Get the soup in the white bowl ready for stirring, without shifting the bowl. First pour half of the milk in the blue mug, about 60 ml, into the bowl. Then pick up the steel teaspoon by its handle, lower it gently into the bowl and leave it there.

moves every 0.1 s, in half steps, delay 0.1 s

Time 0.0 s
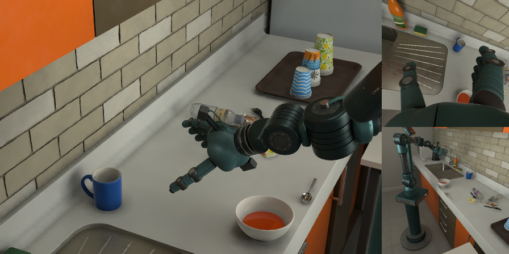C530 R500677531427554543530468590126t500424645i535574647m512574647r488574647l465574647

hold
R497502503t500503500i500496500m500496500r500496500l500496500
R495504509498500501500t500507500i500493500m500493500r500493500l500493500
R490510522496502500500t500510500i500490500m500490500r500490500l500490500
R485518535496502500500t500511500i500490500m500490500r500490500l500490500
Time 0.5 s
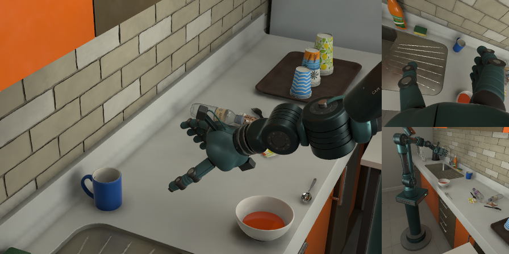C530 R500678532427554543530469590122t500429645i535568647m512568647r488568647l465568647

R478528549493504499500t500509499i500496499m500496499r500496499l500496499
R473536562488504499500t500504499i500496499m500496499r500496499l500496499
R465540574487506499500t500499500i500498500m500498500r500498500l500498500
R459546586487506499500t500500499
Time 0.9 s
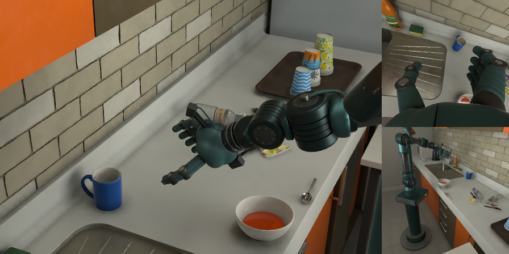C530 R494684543429557541533475591105t500437645i535561646m512561646r488561646l465561646

R457550591487506499500t500502499
R458550593484506498500t500502500i500498500m500498500r500498500l500498500
R458550593484508498500t500507501i500496500m500496500r500496500l500496500
R456550594487508499500t500501500i500501500m500501500r500501500l500501500
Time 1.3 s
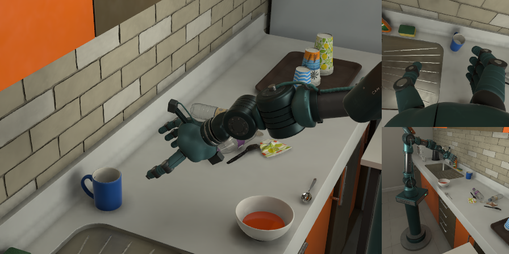C530 R485694561432562538537484592103t500437645i535559647m512559647r488559647l465559647

R456552594487506499500i500501500m500501500r500501500l500501500
R458550593485506500500
R455554592485506500500
R454558584487506499500
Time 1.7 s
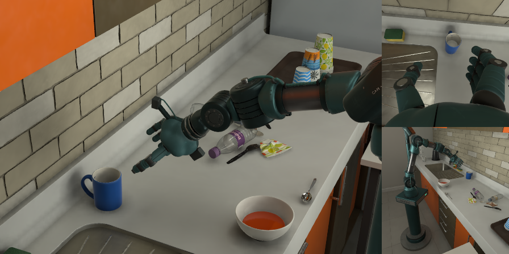C530 R476705580434567534541494591102t500439645i535559647m512559647r488559647l465559647

R453562573491506500500
R457564556494504501500
R463560540496502500500
R470552526
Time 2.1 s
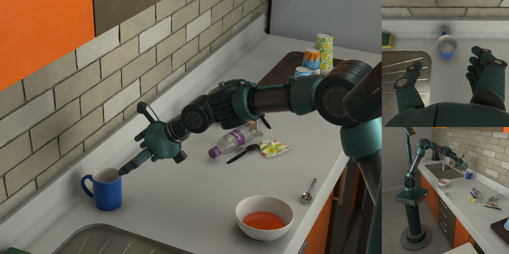C530 R467718594436570532544499590102t500439645i535559647m512559647r488559647l465559647

R476538515
R485524506
R493512503
hold
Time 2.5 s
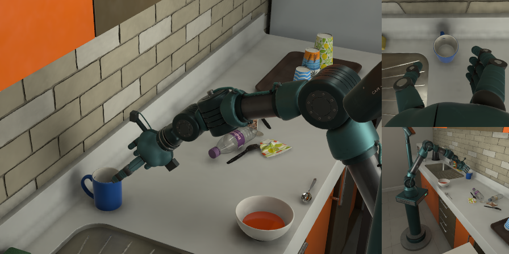C530 R463725597436570532544500590102t500439645i535559647m512559647r488559647l465559647

hold
hold
R498500501
R496506502t500502500
R493512503t500506501i500498500m500498500r500498500l500498500
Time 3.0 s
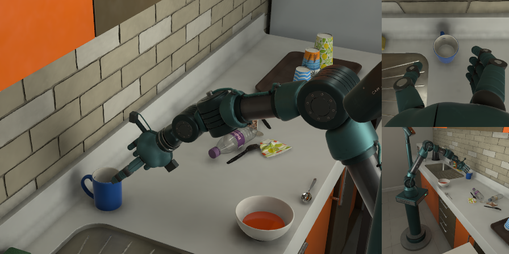C530 R462725597436570532544500590102t500439645i535559647m512559647r488559647l465559647

R486524508t500501500i500501500m500501500r500501500l500501500
R480536513t500504500i500499500m500499500r500499500l500499500
R472552516t500498500
R467560519
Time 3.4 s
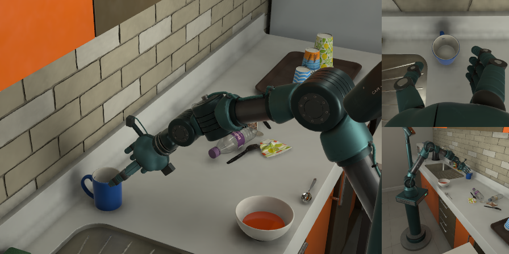C530 R460730599436570532544500590099t500441645i535559647m512559647r488559647l465559647

R461566521
R463562520t500500499i500499500m500499500r500499500l500499500
R469556518t500504500i500495500m500495500r500495500l500495500
R474544516
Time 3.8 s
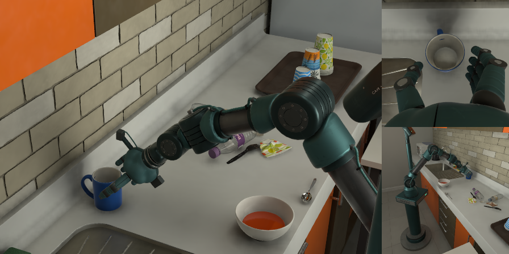C530 R452742603436570532544500590100t500440645i535558647m512558647r488558647l465558647

R483530512t500500499i500501500m500501500r500501500l500501500
R490518507t500507500i500499500m500499500r500499500l500499500
R495506502t500499500i500499500m500499500r500499500l500499500
Rt500502500i500497500m500497500r500497500l500497500
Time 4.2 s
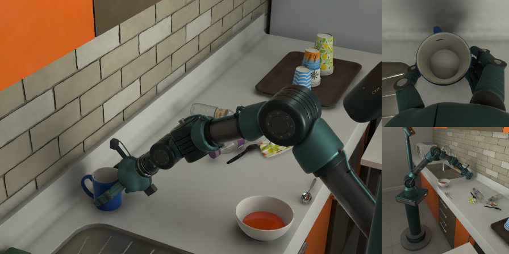C530 R448749605436570532544500590095t500443644i535556647m512556647r488556647l465556647

Rt500507500i500497500m500497500r500497500l500497500
Rt500501500i500499500m500499500r500499500l500499500
Rt500503500i500496500m500496500r500496500l500496500
Rt500504500i500493500m500493500r500493500l500493500
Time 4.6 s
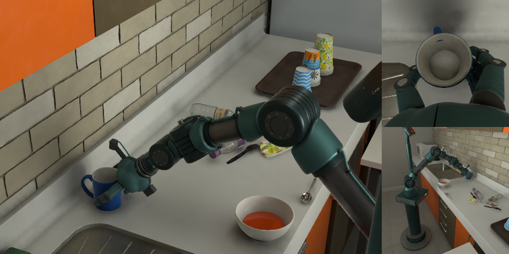C530 R448750605436570532544500590088t500446645i535553647m512553647r488553647l465553647

Rt500508500i500490500m500490500r500490500l500490500
Rt500510500i500489500m500489500r500489500l500489500
Rt500509500i500489500m500489500r500489500l500489500
Rt500499500i500495500m500495500r500495500l500495500
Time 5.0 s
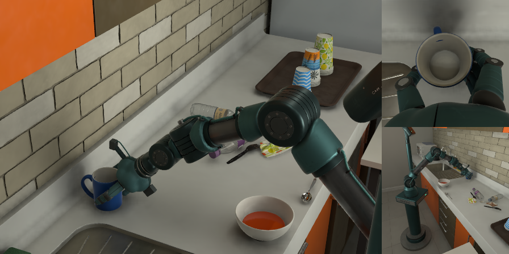C530 R448750605436570532544500590073t500452645i535543647m512543647r488543647l465543647

Rt500494500i500495500m500501500r500501500l500495500
Rt500506500i500498500m500497500r500497500l500498500
Rt500518498i500495499m500494499r500494499l500495499
Rt500526497i500493499m500490499r500490499l500493499
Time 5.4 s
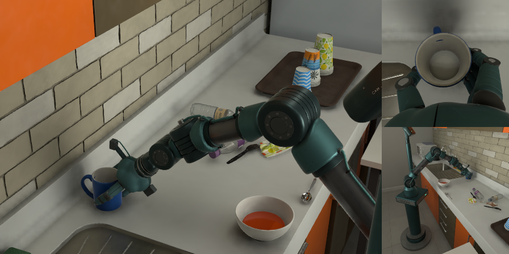C530 R448750605436570532544500590072t500452645i535538647m512542647r488541647l465537647

Rt500523497i500492499m500490499r500490499
Rt500525496i500488498m500485498r500485498l500492499
hold
hold
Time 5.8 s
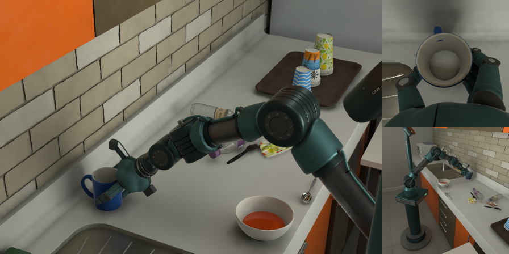C530 R448750605436570532544500590070t500454644i535537646m512542646r488541646l465534646

R502494499
R504486498
R504472500
R506456499
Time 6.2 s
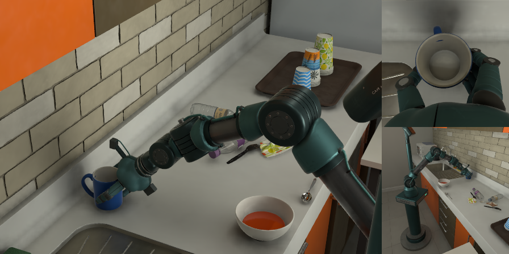C530 R449748605436570532544500590070t500453644i535536646m512542646r488541646l465534646

R513438499
R520428496503498501500
R537424495504492500500
R555428491505486498500
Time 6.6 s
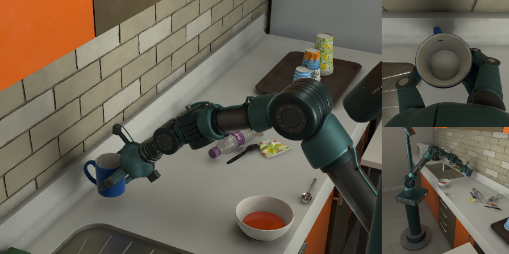C530 R452736604435569532543499590070t500453644i535536646m512542646r488541646l465534646

R581440491509478496500
R599458487511472495500
R610476487513468494500
R614488485513464494500
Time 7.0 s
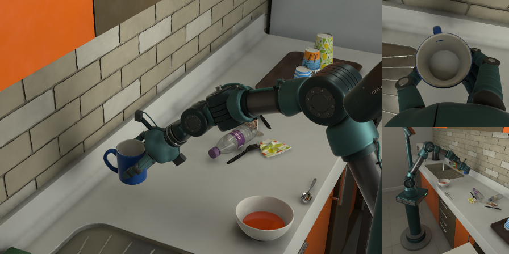C530 R469726602432569526528492596070t500453644i535536646m512541646r488541646l465533646

R615496484513464494500
R615496484513464494500
R615496484515464494500
R616494486515464494500
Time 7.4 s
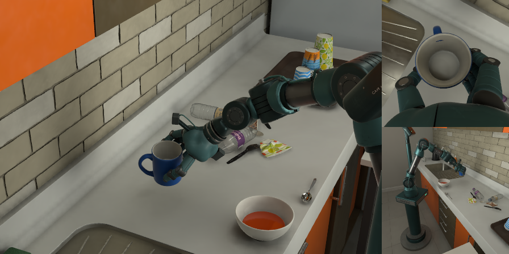C530 R492724599430570515503481598070t500453644i535536646m512541646r488540646l465533646

R618494485515464494500
R614496485512464493500
R614496485512466493500
R616496486513464494500
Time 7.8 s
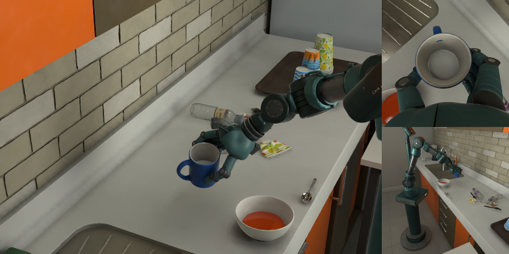C530 R516723596431572505477472593070t500453644i535536646m512541646r488540646l465533646

R612496486515464494500
R605498487515464494500
R586498486518466496500
R568502490522468499500
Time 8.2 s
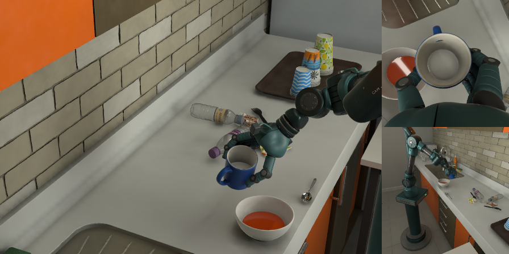C530 R538723593433574496455463581070t500453644i535536646m512541646r488540646l465533646

R543504494524472500500
R525506498525474502500
R506508499526478504500
R494510501527480506500
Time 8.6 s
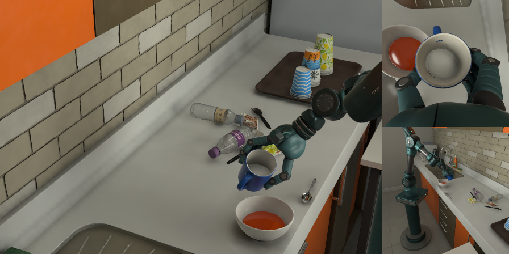C530 R546724592433574496441449563070t500453644i535536646m512541646r488540646l465533646

R489508500525482507500
R489506500520484506500
R493504499515488504500
R494504501512492503500
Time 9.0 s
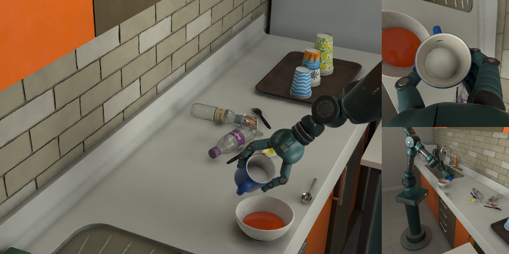C530 R544726592430571500437438546070t500453644i535536646m512541646r488540646l465533646

R496502502510494502500
R498500501505496502500
Ri500491499m500487499r500487499l500495499
hold
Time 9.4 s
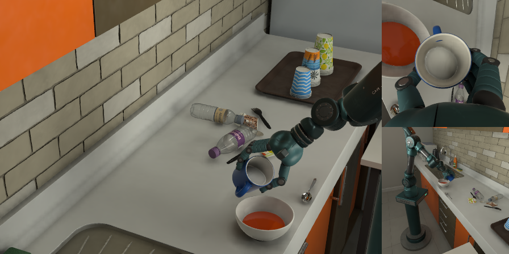C530 R543726592428570501436434540070t500453644i535536646m512541646r488540646l465533646

hold
hold
hold
hold
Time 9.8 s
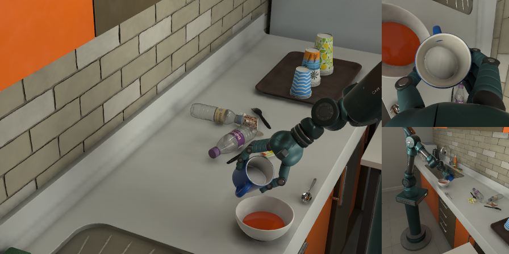C530 R543726592428570501436434540070t500453644i535536646m512541646r488540647l465532646

hold
hold
hold
hold
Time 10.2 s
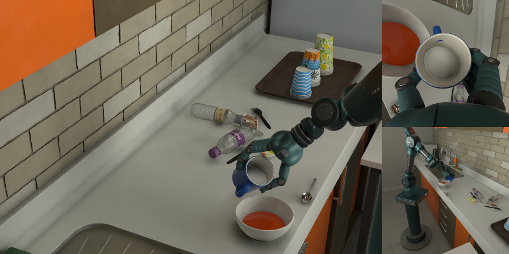C530 R543726592428570501436434540070t500453644i535536646m512541646r488540647l465532646

hold
hold
hold
R497498499505496502500
